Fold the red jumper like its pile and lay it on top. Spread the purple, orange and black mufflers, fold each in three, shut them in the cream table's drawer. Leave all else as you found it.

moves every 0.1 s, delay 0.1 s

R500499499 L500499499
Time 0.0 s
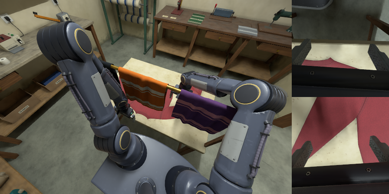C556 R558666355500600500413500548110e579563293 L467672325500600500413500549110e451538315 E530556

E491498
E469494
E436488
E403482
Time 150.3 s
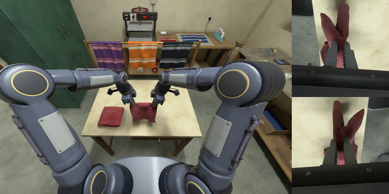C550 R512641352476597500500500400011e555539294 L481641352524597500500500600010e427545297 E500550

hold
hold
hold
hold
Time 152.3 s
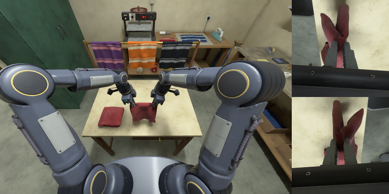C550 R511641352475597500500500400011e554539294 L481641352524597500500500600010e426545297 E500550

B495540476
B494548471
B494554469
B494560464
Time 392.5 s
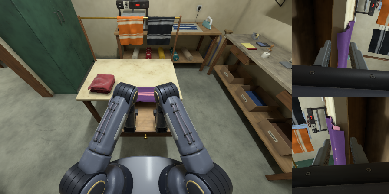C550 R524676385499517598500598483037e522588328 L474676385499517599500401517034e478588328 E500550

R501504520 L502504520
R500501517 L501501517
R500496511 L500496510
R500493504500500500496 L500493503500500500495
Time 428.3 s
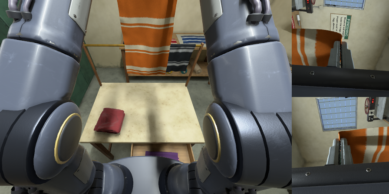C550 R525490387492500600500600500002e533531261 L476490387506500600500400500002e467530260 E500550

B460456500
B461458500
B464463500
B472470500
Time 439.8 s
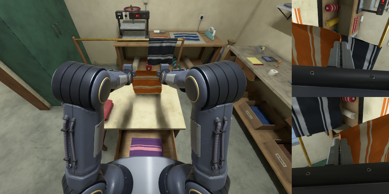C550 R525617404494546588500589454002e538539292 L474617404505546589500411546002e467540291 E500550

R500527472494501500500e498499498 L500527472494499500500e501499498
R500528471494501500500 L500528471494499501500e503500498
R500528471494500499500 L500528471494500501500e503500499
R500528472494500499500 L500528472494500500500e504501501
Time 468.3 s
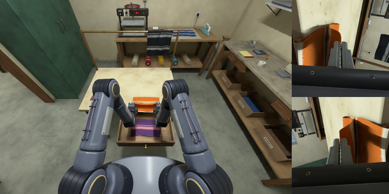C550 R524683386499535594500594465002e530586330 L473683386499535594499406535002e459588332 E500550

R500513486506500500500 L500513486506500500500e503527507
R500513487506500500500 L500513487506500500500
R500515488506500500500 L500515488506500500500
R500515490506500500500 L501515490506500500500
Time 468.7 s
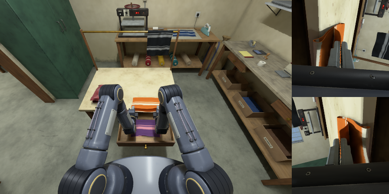C550 R524690381499527596500596473002e526598332 L473690380499527596499404527002e461599334 E500550

R500513492505500500500 L500512492505500500500
R501509495504500500500 L500509495504500500500
R501504497 L500504497
hold
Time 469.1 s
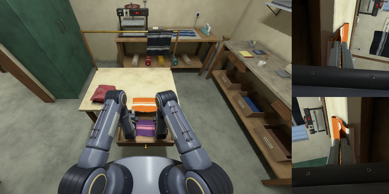C550 R525695378499521598500598479002e525605333 L473695377499521598499402521002e463607335 E500550

hold
L500500499
R500499499500500500512 L500499499500500500512
R500496500 L500497500
R500494500500500500524 L500494500500500500524
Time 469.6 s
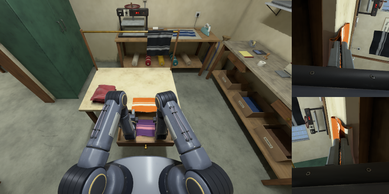C550 R525695378499521598500598479002e525605332 L473695377499521598499402521002e462606335 E500550

R500493498 L500492497
R500493494500500500518 L500492494500500500510
R500494492 L500494492
R500497491500500500503 L500497491
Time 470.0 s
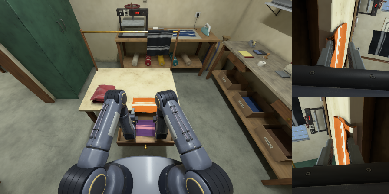C550 R525692377499521598500598479026e525602332 L473692376499521598499402521027e462604335 E500550

R500499489 L501499489
R500499487 L501500488501500500504
R500501488501500500500 L501502488
R501504489502500500504 L501504489501500500503
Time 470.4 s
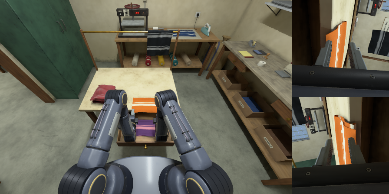C550 R525691373499521598500598479029e524603332 L473692372499521598499402521031e463605335 E500550

R502508492 L502507492
R503511494501500500500 L503510494501500500500
R503511499502500500500 L503510499502500500500
R503510502502500500503 L503510502502500500500
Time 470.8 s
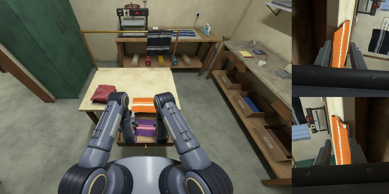C550 R525695370499519598500598481033e523608332 L474695369499519598499402519034e465610335 E500550

R503507504e505509502 L502508505
R502505504 L501506504501500500503
R501502503 L501502502
hold
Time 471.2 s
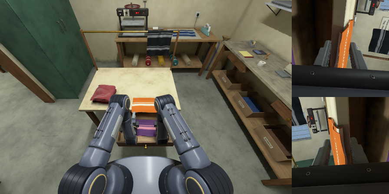C550 R526699372499517598500598483036e524613333 L475699371499517599499401517034e466614335 E500550

hold
hold
hold
hold
R500501509 L500501510e495499501
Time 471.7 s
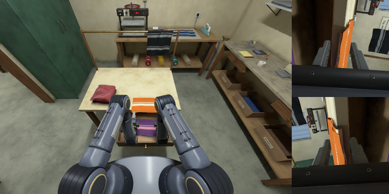C550 R526699372499518598500598482036e524612333 L475699371499517599499401517037e466614335 E500550

R500501519 L500502519
R500501523 L500501522
R500499518500500500497 L500498518500500500497
R500497510500500500497 L500497511
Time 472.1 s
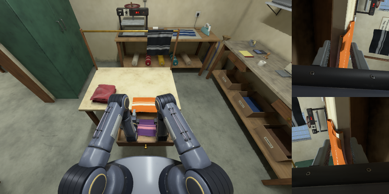C550 R526698378499517598500598483036e525611333 L475698377499517599499401517037e465613335 E500550

R500495503500500500495 L500495504
R500494499 L500494499
R500493498501500500496 L500493498500500500491
R500493498 L500493497
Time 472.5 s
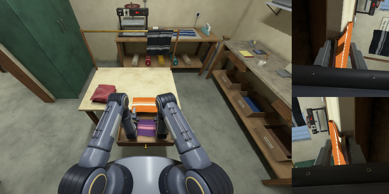C550 R526696381499517598500598483027e525608333 L475697380499517598499402517029e464610335 E500550

R500494497500500500492 L500494497500500500492
R500496496 L500496496
R500498495500500500492 L500497495500500500490
R500499496 L500499496500500500490
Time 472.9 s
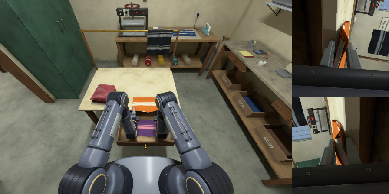C550 R526695380499517599500599483020e525607333 L475695380499517598499402517020e464608335 E500550

R500501496500500500493 L500501497501500500495
R500504497500500500493 L500504497501500500495
R500505497500500500494 L500505497500500500495
R500503498500500500494 L500503498
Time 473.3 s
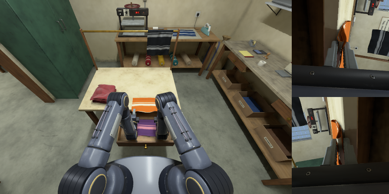C550 R526696379499517598500599483011e525609333 L475696378499517599499401517007e465610335 E500550

R500500499500500500494
hold
hold
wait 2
R500497500500500500511
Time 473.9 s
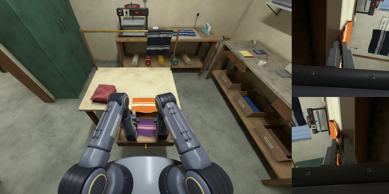C550 R526696379499517598501598483011e525609333 L475696378499517599499401517004e465610335 E500550

R500494501
R500494502
R500497502500500500509
R500499502
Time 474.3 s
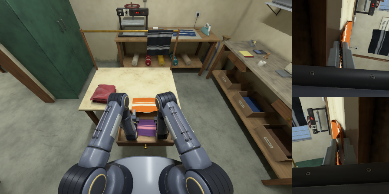C550 R526695380499517598501598483022e525607333 L475696378499517599499401517004e465610335 E500550

R500499502500500500490
R500500501
R500501500501500500481
R500503498
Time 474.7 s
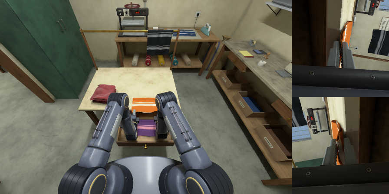C550 R526695381499517599501599483003e525607333 L475696378499517599499401517004e465610335 E500550

R500504497
R500503498
hold
hold
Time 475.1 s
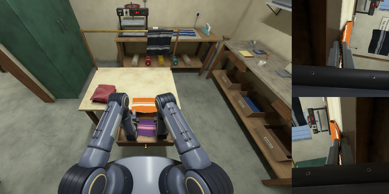C550 R526696380499517599501599483003e525609333 L475696378499517599499401517004e465610335 E500550

R500494500498500500500 L500494500499500500500
R499488501497500500500 L499488501498500500500
R499481501497500500500 L499481502497500500500
R499478501496500500500e506471498 L499478502496500500500e492471499
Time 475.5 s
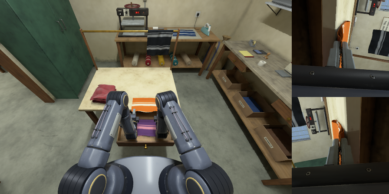C550 R526692380499520598501598480003e525603332 L475692379499520598499402520004e464604334 E500550

R499476501496500500500 L499476502496500500500e492469497
R499476500496500500500 L498475501495500500500e492467495
R499477499495500500500 L499476500495500500500e491467494
R499475499495500500500 L500474500495500500500
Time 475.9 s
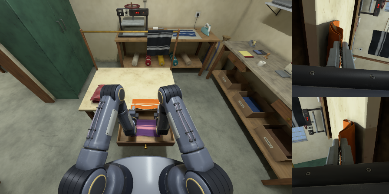C550 R526683381499526596501596474003e528590330 L474683379499527596499404527004e460591333 E500550

R500475498495500500500 L500474499495500500500
R500474496494500500500 L500473497495500500500
R500474494494500500500 L500474495495500501500
R500475493494500500500 L500475495494500501500
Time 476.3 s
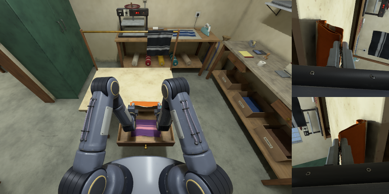C550 R525673380499534594501594466003e530575325 L474672379499534594500406534004e458576328 E500550

R500478492494500500500 L500477494494500500500
R500483491493500500500 L500481493494500500500
R500489490492500500500 L500486490492499500500
R501496489491500500500 L500494489491500500500
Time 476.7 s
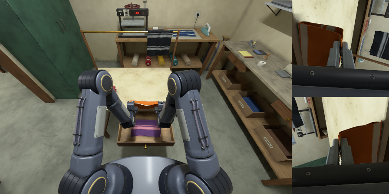C550 R526666376499544590501590456003e534562318 L474664376499543590500410543004e455563320 E500550

R500510492490500500500 L501509492490500500500e493494496
R500523496491500500500 L500522496491500500500
R500529499492500500500 L499528499491500500500
R500528500492500500500e502516512 L500528499492500500500
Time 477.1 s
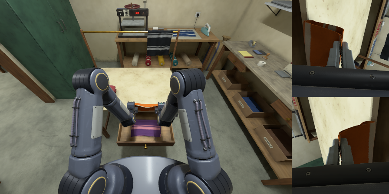C550 R526673374499555584501584445003e534563319 L474672374499555583500417555004e453564321 E500550

R500526499492500500500 L500527499493500500500
R501524500493500500500 L500526499493500500500
R500519500495500500500 L500520500495500500500
R500514500497500500500 L500513500497500500500
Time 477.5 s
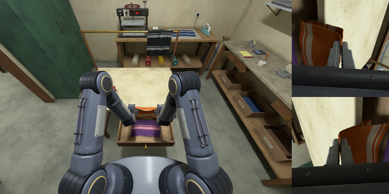C550 R526684375499563578501578437003e534569323 L474682374499563578499422563004e454570324 E500550

R500506499498500500500 L500506499498500500500
hold
hold
L500499500
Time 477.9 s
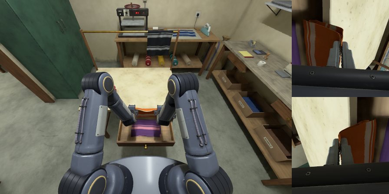C550 R526685375499564577501577436003e534570324 L474684374499564577499423564004e455571325 E500550

hold
hold
hold
hold
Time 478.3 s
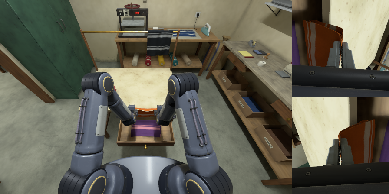C550 R526685375499564577501577436003e534570324 L474684374499564577499423564004e455571325 E500550

hold
hold
hold
hold
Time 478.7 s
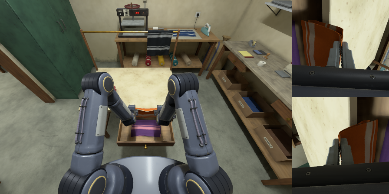C550 R526685375499564577501577436003e534570324 L474684374499564577499423564004e455571325 E500550

hold
hold
hold
hold
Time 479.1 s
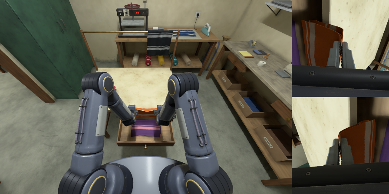C550 R526685375499564577501577436003e534570324 L474684374499564577499423564004e455571325 E500550

hold
hold
hold
R500505498498500500500 L500505498498500500500
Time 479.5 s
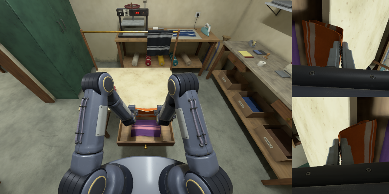C550 R526685375499564577501577436003e534570324 L474684374499564577499423564004e455571325 E500550

R500510496495500500500 L500510495495500500500
R500513492492500500500 L500513490491500500500
R500512486490500500500 L500513485489500500500e498498499
R501510481489500500500 L500510480489500500500
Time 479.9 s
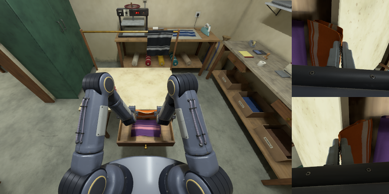C550 R526690372499572570501570428003e534571324 L474689371499572569499431572004e455571325 E500550

R501509478488500500500 L500509477488500500500
R500509478489500500500 L500510478489500500500
R500511479490500500500 L500512479490500500500
R500513481490500500500 L500514480490500500500
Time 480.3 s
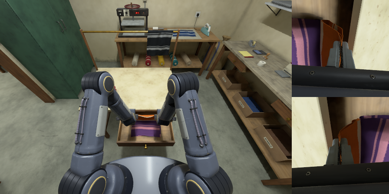C550 R526695363499582557501557418003e534569323 L475694362500582557499443582004e456570324 E500550

R500514481490500500500 L500515480490500500500
R500515482490500500500 L500516482490500500500
R500517483490500500500 L500517483490500500500
R500518484489501500500 L500518483490500500500e506509504
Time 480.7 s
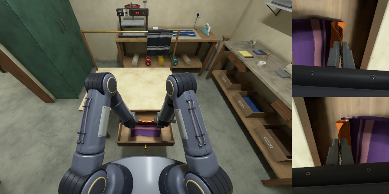C550 R526702356499589545502545411003e532571324 L475701354500590544499456590004e459572325 E500550

R500517485490500500500 L500517484490500500500e506509504
R500517485490500500500 L500517484490500500500
R501517485491500500500 L500517484491500500500
R500517485491500500500 L500518484491500500500
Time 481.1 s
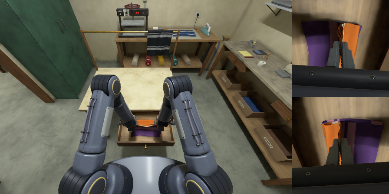C550 R526709350500595531501531405003e530575326 L475709348500595531499469595004e462576327 E500550

R500517485491500500500 L499518485491500500500
R500517486491500500500 L500518485491500500500
R500518486491500500500 L500518486492500500500
R500518487491500500500 L500518486492500500500
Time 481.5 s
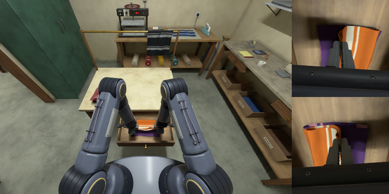C550 R526717344500598519501519402003e528581328 L475717342500598518499482598004e467581328 E500550

R500517488492500500500 L499517487492500500500
R500514491494500500500 L500515489494500500500
R501509493496500500500 L500510493496500501500
R501504496
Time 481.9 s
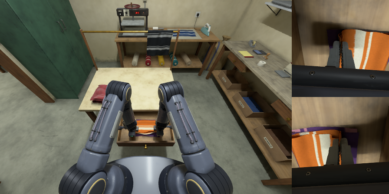C550 R526723340500600509501509400003e526586329 L475723338500600509499491600004e472587329 E500550

L500501498
hold
hold
hold
hold
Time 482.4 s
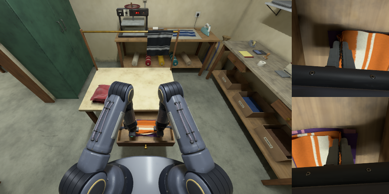C550 R526724340500600509501509400003e527587329 L475724338500600509499491600004e473587329 E500550

R500499498498500500510 L500499499498500500510
R500498497496500500527 L500499498496500500526
R500497496495500500500 L500498495495500500500
R499497493494500500500 L500496493494500500500
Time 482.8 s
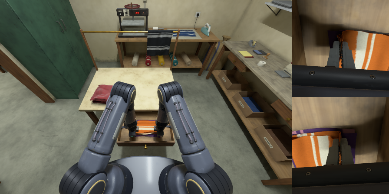C550 R526723339500600504501504400009e525586329 L475723337500600504499496600015e477587327 E500550

R499496491496500500500 L500495492496500500500
R500496490 L500496490
R500496489 L500496489
R500494490 L500494490
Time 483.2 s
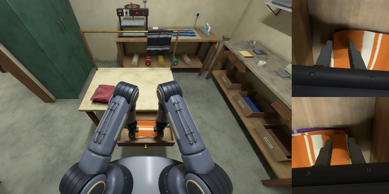C550 R526722335500600501501501400030e525585328 L475722333500600500499500600030e479585326 E500550

R500485493 L500486493
R500475496 L500475496
R500462502503500500500 L500461502503500500500e507465480
R500454508506500500500 L500453508506500500500e506458474
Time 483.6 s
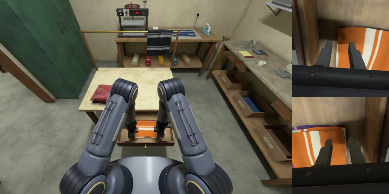C550 R526712334500600502501502400030e525575324 L475712332500600502499498600030e479575321 E500550

R500449516509500500500 L500450516509500500500e504456470
R500452522511500500500 L500452522511500500500e502462470
R500455526512500500500 L500455527512500500500e499467472
R500461525512500500500 L500462526512500500500e497474477
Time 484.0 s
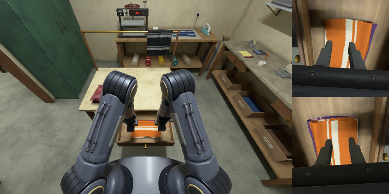C550 R526691343500598517501517402030e526558312 L475691341500599517499483599030e479558309 E500550

R500477516508500500500 L499477516508500500500e497486487
R500491506 L499491506
L500499500501500500500
hold
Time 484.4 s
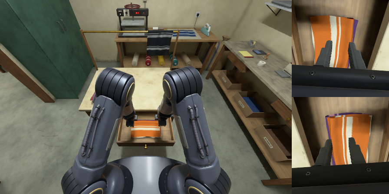C550 R526685347499597524501524403030e526554308 L475685345500597524499476597030e478554306 E500550

hold
R500492506502503502500 L500492506502497498500
R499484514504505505500 L500484515504495495500
R499475522506507508500 L499475523506493492500
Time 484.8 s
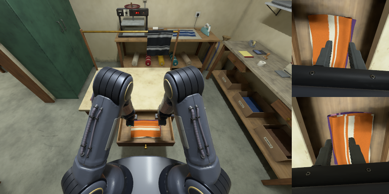C550 R526682350497596527497527404030e529552307 L475682348502596527494473596030e475552305 E500550

R499470526508509510500 L499470527507491490500
R499466529509510511500 L500467530508490489500
R499466529508510511500 L500467530508490489500
R498467528508510511500 L500467529508490489500
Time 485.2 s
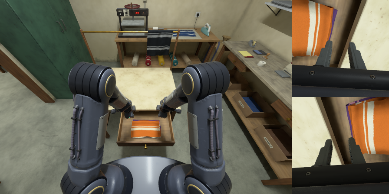C550 R525669362487591538479535409030e541546303 L474669361512592538477465591030e464546302 E500550

R498466528508510511500 L500466529509490489500
R499467527508510511500 L500466528509490490500
R499466528508510511500 L500466528508490489500
R500467527508510511500 L501467528508490489500
